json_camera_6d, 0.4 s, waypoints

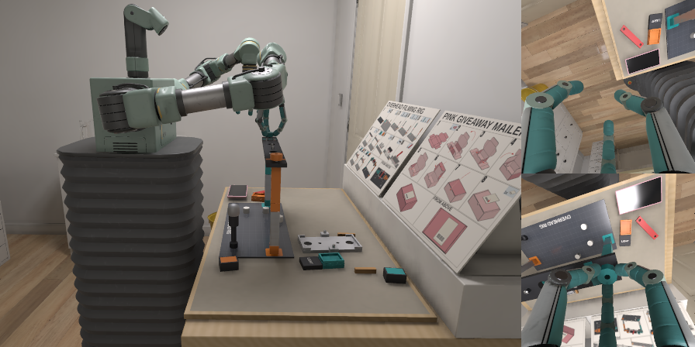R 30 -140 1231, -2 97 24, 71 -16 69, 23, tips 0 -20 146, 17 9 146, -17 9 146. L -45 -255 1497, -1 97 25, 21 24 -95, 61, tips 0 19 149, 43 -24 146, -42 -23 147. Base. Camera 455, 1 -97 -25
{"right": {"position": [0.030, -0.140, 1.231], "rotation": [-0.707, -0.188, 0.681, 0.706, -0.157, 0.690], "gripper": 0.023, "thumb": [0.000, -0.020, 0.146], "index": [0.017, 0.009, 0.146], "middle": [-0.017, 0.009, 0.146]}, "left": {"position": [-0.045, -0.255, 1.497], "rotation": [0.978, -0.040, 0.203, 0.207, 0.244, -0.948], "gripper": 0.061, "thumb": [0.000, 0.019, 0.149], "index": [0.043, -0.024, 0.146], "middle": [-0.042, -0.023, 0.147]}, "base": [0.000, 0.000, 0.000]}

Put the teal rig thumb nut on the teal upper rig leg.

{"right": {"position": [0.030, -0.144, 1.229], "rotation": [-0.707, -0.188, 0.681, 0.706, -0.157, 0.690], "gripper": 0.030, "thumb": [0.000, -0.024, 0.147], "index": [0.021, 0.011, 0.147], "middle": [-0.021, 0.011, 0.147]}, "left": {"position": [-0.045, -0.255, 1.497], "rotation": [0.978, -0.040, 0.203, 0.206, 0.244, -0.948], "gripper": 0.061, "thumb": [0.000, 0.019, 0.149], "index": [0.043, -0.024, 0.146], "middle": [-0.042, -0.023, 0.147]}, "base": [0.000, 0.000, 0.000]}
